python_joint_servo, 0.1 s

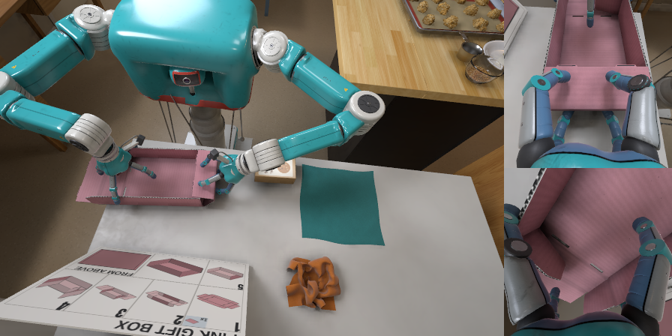R joints 85 44 -65 105 89 -94 74, 446 -118 805, 0 1 -100, 100 7 0, 126, tips 0 -95 107, 79 0 118, 0 90 112, -79 0 118. L joints 64 73 -58 121 -71 43 -78, 425 135 823, 9 -75 -66, -65 -54 53, 70, tips 0 42 123, 41 0 123, 0 -42 123, -42 0 123. Torso joints 277. Base. Camera 726 267 1488, -47 -1 -88, -13 99 5
right.servo_j([1.483, 0.773, -1.139, 1.838, 1.549, -1.645, 1.290])
right.gripper.move(0.126)
right.move_thumb(0.000, -0.095, 0.107)
right.move_index(0.079, 0.000, 0.118)
right.move_middle(0.000, 0.090, 0.112)
right.move_ring(-0.079, 0.000, 0.118)
left.servo_j([1.109, 1.275, -1.021, 2.120, -1.245, 0.742, -1.361])
left.gripper.move(0.070)
left.move_thumb(0.000, 0.042, 0.123)
left.move_index(0.041, 0.000, 0.123)
left.move_middle(0.000, -0.042, 0.123)
left.move_ring(-0.042, 0.000, 0.123)
torso.move(0.277)
base.move(0.000, 0.000, 0.000)

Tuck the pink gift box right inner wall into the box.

right.servo_j([1.477, 0.773, -1.144, 1.839, 1.542, -1.640, 1.293])
right.move_thumb(0.000, -0.089, 0.112)
right.move_middle(0.000, 0.084, 0.115)
left.servo_j([1.187, 1.249, -1.056, 2.124, -1.312, 0.796, -1.256])
